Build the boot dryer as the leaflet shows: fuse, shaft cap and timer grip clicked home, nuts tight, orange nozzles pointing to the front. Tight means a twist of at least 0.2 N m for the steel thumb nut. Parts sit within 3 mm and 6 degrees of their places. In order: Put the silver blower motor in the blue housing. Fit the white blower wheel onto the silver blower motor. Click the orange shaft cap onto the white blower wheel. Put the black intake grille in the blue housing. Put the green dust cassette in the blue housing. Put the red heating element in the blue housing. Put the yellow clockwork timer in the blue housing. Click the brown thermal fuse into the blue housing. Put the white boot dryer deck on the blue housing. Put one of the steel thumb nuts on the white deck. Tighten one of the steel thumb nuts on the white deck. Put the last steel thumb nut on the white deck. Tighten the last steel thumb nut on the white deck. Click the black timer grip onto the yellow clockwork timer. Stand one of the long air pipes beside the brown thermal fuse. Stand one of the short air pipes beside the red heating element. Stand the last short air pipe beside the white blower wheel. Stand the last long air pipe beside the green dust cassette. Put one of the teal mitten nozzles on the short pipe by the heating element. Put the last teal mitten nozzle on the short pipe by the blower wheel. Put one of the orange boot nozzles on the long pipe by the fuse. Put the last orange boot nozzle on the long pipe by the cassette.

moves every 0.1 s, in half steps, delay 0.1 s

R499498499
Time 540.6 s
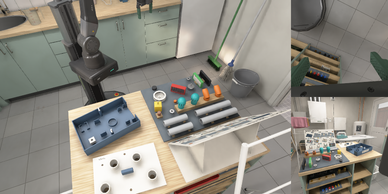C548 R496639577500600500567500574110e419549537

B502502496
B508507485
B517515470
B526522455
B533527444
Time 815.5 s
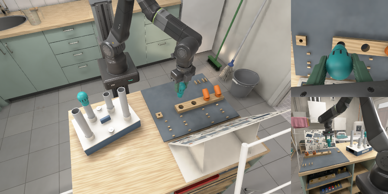C548 R538662409500600500587500549042e484560472

R395460489
R395460489501498502500
R395460489
R398462488499498502500
R397462490
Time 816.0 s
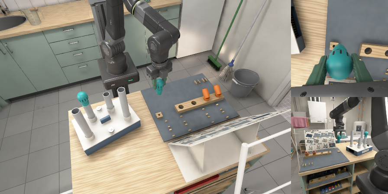C548 R510651406500600500586499551042e467552478

R395460489
R395460489
R398460488500498500500
R398462488
R398462488499498502500
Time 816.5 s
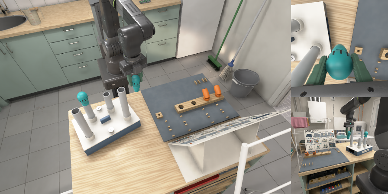C548 R482641403501600500586499552042e455549485

R404462488
R414466488499498502500
R434474491
R453482496
R476490498
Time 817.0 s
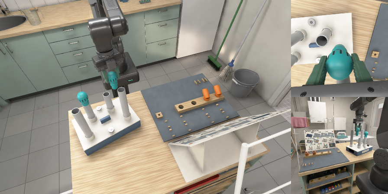C548 R459632400500600500585499553042e448548488

hold
hold
hold
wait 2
R501500502
R503500503
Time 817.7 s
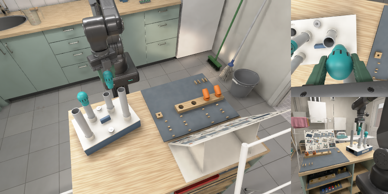C548 R456631399500600500585500553042e448548488

hold
hold
hold
R481512495
R463526490
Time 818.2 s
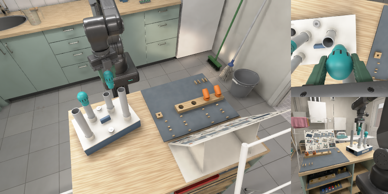C548 R456631399500600500585500553042e448548488

R463532490
R472530495
R484524498
R496518499
R500514500
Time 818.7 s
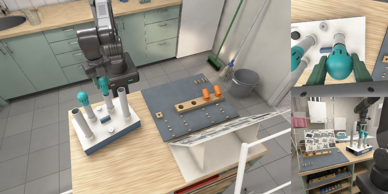C548 R448639397500600500585500553042e448548484

R499512502
R499508502
hold
hold
hold
R501516502
